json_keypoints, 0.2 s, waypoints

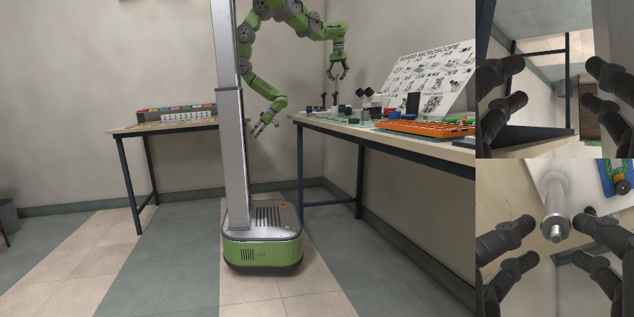R 492 234 1020, 0 0 -100, -99 16 0, 30, tips 18 -23 146, 18 23 147, -18 23 147, -18 -23 147. L -11 206 731, -67 7 -74, -11 -99 0, 50, tips 18 33 147, 18 -33 147, -18 -33 147, -18 33 147. Base. Camera 47 -1208 943, -13 96 -26, 99 11 -8
{"right": {"points": [492.8, 233.5, 1140.1, 517.1, 229.5, 1020.0, 467.6, 237.7, 1020.2], "thumb": [18.5, -23.2, 146.4], "index": [18.4, 22.9, 146.8], "middle": [-18.4, 22.6, 146.6], "ring": [-18.4, -22.7, 146.6]}, "left": {"points": [69.2, 196.6, 819.6, -14.9, 170.9, 730.7, -7.3, 240.2, 730.9], "thumb": [18.4, 33.0, 146.5], "index": [18.4, -32.8, 146.9], "middle": [-18.4, -32.8, 146.9], "ring": [-18.4, 32.8, 146.9]}, "base": [0.0, 0.0, 0.000]}

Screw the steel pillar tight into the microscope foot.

{"right": {"points": [483.7, 232.8, 1139.2, 507.1, 241.0, 1019.1, 459.4, 224.1, 1019.3], "thumb": [18.4, -23.9, 146.8], "index": [18.4, 22.6, 146.7], "middle": [-18.4, 22.9, 146.7], "ring": [-18.4, -23.1, 146.9]}, "left": {"points": [69.0, 195.6, 819.8, -15.0, 169.8, 730.9, -7.4, 239.6, 731.1], "thumb": [18.4, 32.9, 146.5], "index": [18.4, -33.1, 147.0], "middle": [-18.4, -33.1, 147.0], "ring": [-18.4, 33.1, 147.0]}, "base": [0.0, 0.0, -0.001]}
